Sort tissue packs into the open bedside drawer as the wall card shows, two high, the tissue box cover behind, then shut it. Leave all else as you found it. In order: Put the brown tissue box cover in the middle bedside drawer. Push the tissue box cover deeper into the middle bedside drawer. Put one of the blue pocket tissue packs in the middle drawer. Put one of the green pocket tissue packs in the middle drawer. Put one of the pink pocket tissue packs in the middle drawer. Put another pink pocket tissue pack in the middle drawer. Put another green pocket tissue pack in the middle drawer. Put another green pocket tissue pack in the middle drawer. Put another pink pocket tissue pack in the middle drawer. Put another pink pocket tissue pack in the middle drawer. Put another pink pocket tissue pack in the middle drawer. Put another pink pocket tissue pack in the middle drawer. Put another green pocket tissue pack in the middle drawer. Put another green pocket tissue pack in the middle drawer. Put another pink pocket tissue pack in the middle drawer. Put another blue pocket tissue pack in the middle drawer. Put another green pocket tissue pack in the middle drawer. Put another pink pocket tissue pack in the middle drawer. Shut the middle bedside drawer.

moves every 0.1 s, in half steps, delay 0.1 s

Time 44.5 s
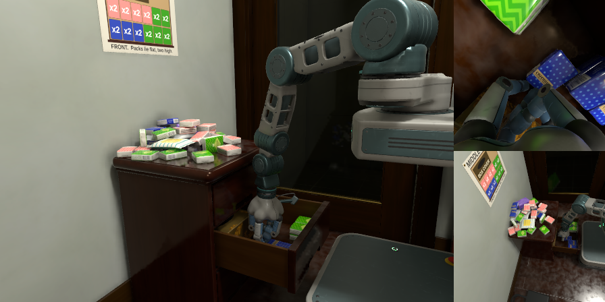C514 R522629479494600503449500414003t500487658i477500597m500509656r515500629e539495460

R511502491498500496500m500505502
R520502486495500493500e504502497
R526502483493500489500
R531500480493500487500m500502500
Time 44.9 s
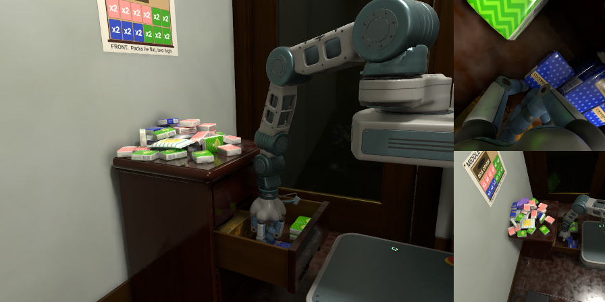C514 R525629477497600501449500414007t500486657i477500597m500512657r515500629e539495459

R529500479492500487500m500501500
R524500483493500489500
R518500488495500491500
R511500491497500494500
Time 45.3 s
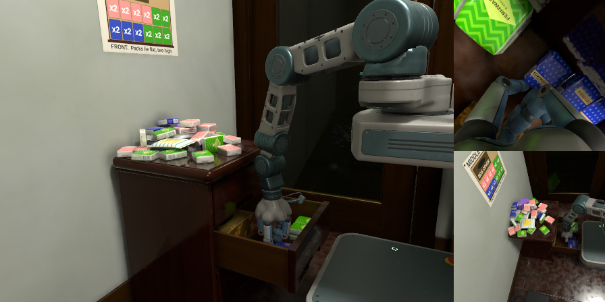C514 R531629473506600497449500414008t500486657i477500597m500513657r515500629e538495459

R506500497
hold
hold
hold
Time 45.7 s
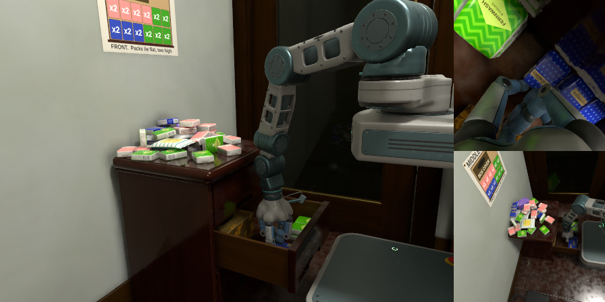C514 R532629473508600495449500414008t500486657i477500597m500513657r515500629e538495459

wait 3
R498486502502500504500
R496468503505502509500
R494444503507504511500
R494426503505508511500
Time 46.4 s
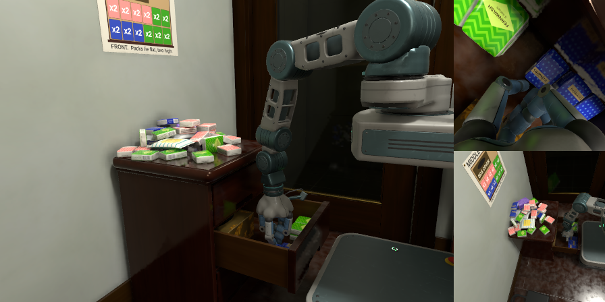C514 R531625473504600498448500415008t500486657i477500597m500513657r515500629e539491459

R496406503503516506500
R500394502500522502500e523402477
R500388500498526502500
R498388496498526502500
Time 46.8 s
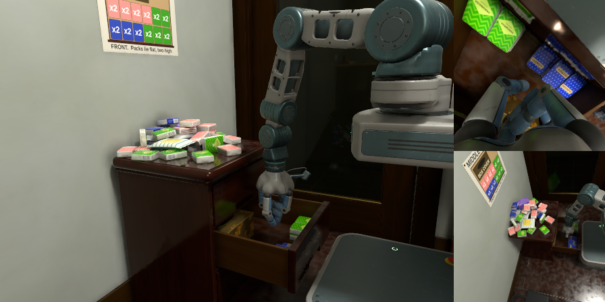C514 R530604474499600500438499422008t500486657i477500597m500513657r515500629e543473456

R495390493498526500500
R493390489498526500500
R491388489498526500500e530416449
R490388487498524502500
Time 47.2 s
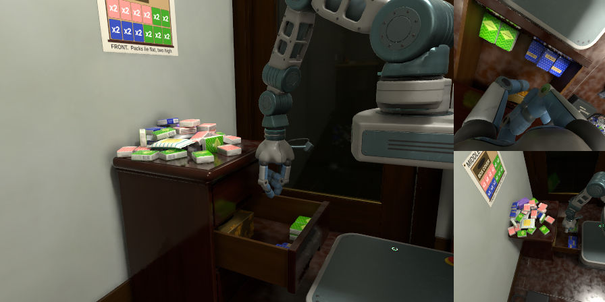C514 R529581472498600500424498435008t500486657i477500597m500513657r515500629e548453449

R490388485498524502500
R490390487496526500500
R483390488496528500500
R475392491498528502500
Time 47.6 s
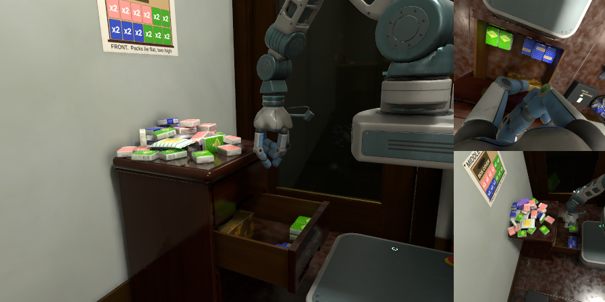C514 R527557469496600500414497450008t500486657i477500597m500513657r515500629e556436437

R461398493498530502500
R442406497498532502500
R423424505496534502500
R408440511496534502500
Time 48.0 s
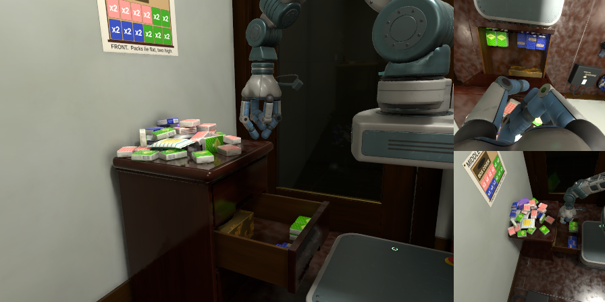C514 R518537468495600501405495470008t500486657i477500597m500513657r515500629e560427427

R397460516498532502500e454518515
R391476519500530502500e441528523
R389490519500526502500e432534528
R388500523500526502500
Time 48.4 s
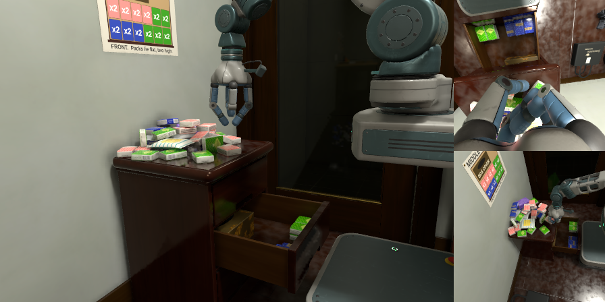C514 R496529471494600501400494493008t500486657i477500597m500513657r515500629e551430429

R389500521500524504500
R388500523500524504500
R388500523500526504500
R388502523500526504500
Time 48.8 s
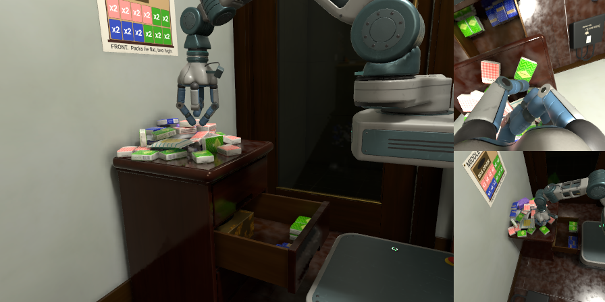C514 R473529476494600501401494511008t500486657i477500597m500513657r515500629e535438436

R388502523499524506500
R390502523499524506500e428560542
R394504524500522504500e428570544
R400510524500520504500
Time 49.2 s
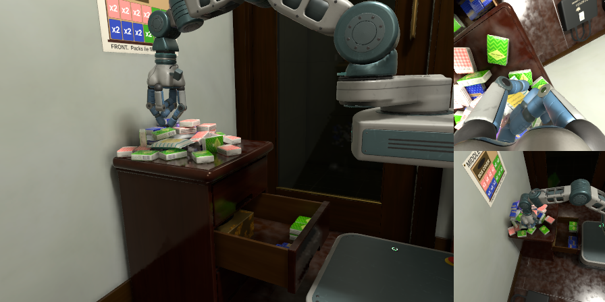C514 R450529480492600502405492529008t500486657i477500597m500513657r515500629e519449445

R427514523500514504500
R455514519
R479508510
R492504503502500502500
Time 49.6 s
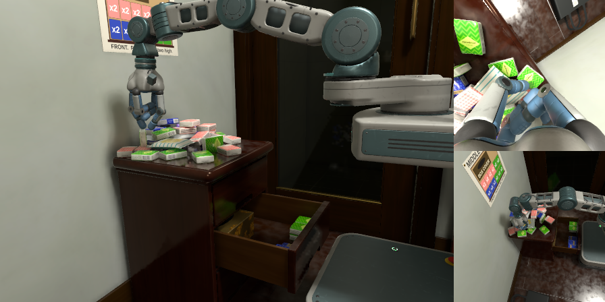C514 R436532484492600503407492537008t500486657i477500597m500513657r515500629e508461454

hold
hold
R500500502
Rt500490498m500507500
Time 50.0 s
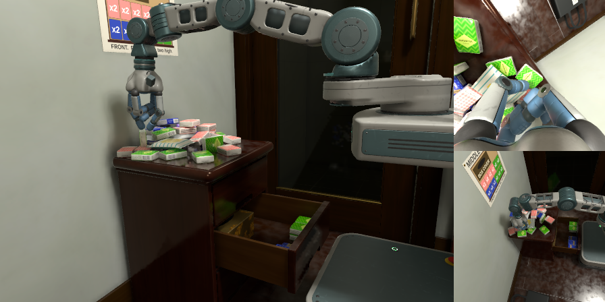C514 R436532485491600503408491537008t500486657i477500597m500513657r515500629e508462454

hold
Rt500488499m500507500
Rt500483501m500507499
Rt500482502m500507500
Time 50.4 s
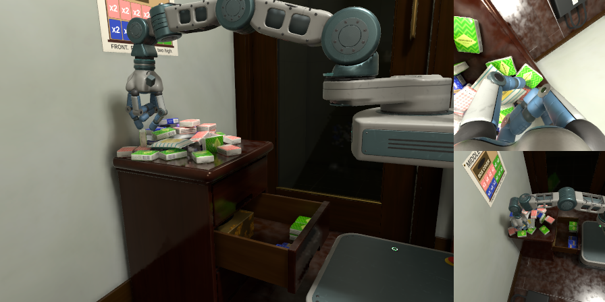C514 R436532485491600503407490537026t500475656i477500597m500520657r515500629e508462454

Rm500508500
Rm500510501
Rm500511501
Rm500511501
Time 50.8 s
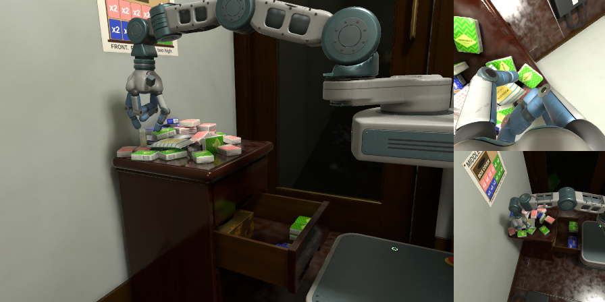C514 R436532485491600503407490537051t500459658i477500597m500530658r515500629e508462454

Rm500511501
Rm500512501
Rm500512500
Rm500512500
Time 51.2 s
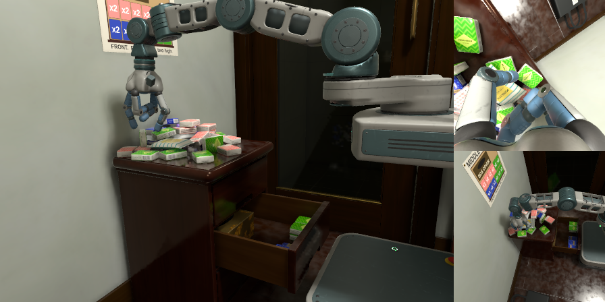C514 R436532485491600503407490537065t500459658i477500597m500543659r515500629e508462454

R500502500m500511499
R498514502498500498500m500511499
R496532502m500509499
R491558505498502496500
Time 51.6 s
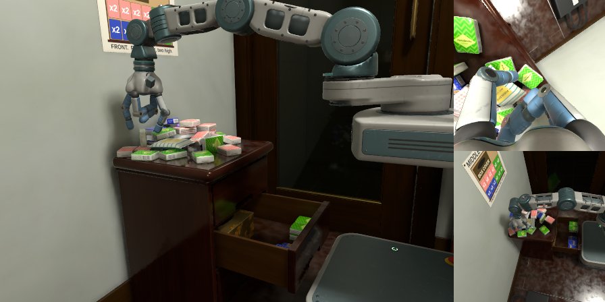C514 R435534485492600503407492537078t500459658i477500597m500556658r515500629e507463454

R490576503497500494500
R489578505
R494566503498500498500
R496546500
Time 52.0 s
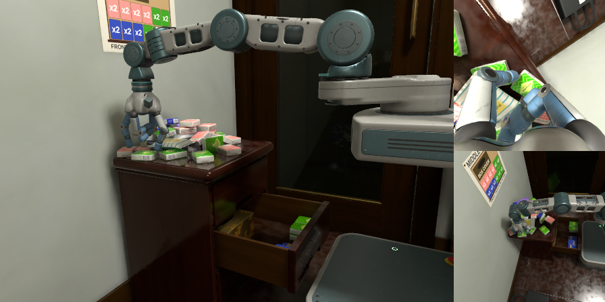C514 R434549485496600501407496537082t500459658i477500597m500560658r515500629e504473459

R498536502
R498518502
R498506500
hold
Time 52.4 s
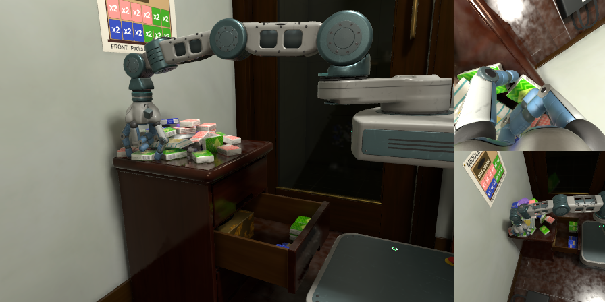C514 R433555485496600501407496537082t500459657i477500597m500560658r515500629e503478460

hold
hold
Rm500498500
Rt500511500m500488500
